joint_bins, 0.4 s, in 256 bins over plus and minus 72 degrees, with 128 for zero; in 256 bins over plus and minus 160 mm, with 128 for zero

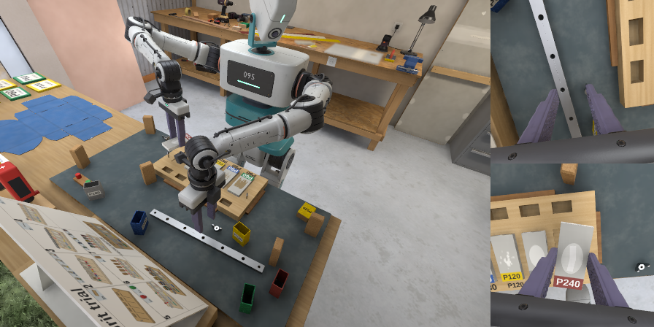R joints 116 37 -109 112 108 -80 84, 409 -141 976, 1 0 -100, -25 -97 0, 49. L joints 100 14 -111 49 110 -83 -59, 612 155 926, -1 0 -100, -100 2 1, 46. Torso joints 346. Base. Camera 923 427 1512, -67 -35 -65, -52 85 8

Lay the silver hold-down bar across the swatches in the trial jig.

115 125 123 134 113 138 117 78 123 122 128 111 128 126 126 92 128 128 128 128
